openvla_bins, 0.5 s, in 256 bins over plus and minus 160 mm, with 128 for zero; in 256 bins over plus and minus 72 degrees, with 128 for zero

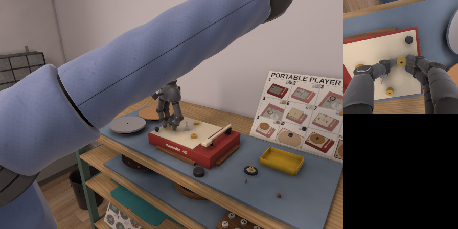R -5 39 986, 3 92 39, -57 -31 76, 24, tips 0 -24 176, 15 22 178, -15 22 178. Base. Camera 506, -3 -92 -39

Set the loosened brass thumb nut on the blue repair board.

126 128 128 130 213 164 40 128 128 128 128 128 128 128 128 128 128 128 128
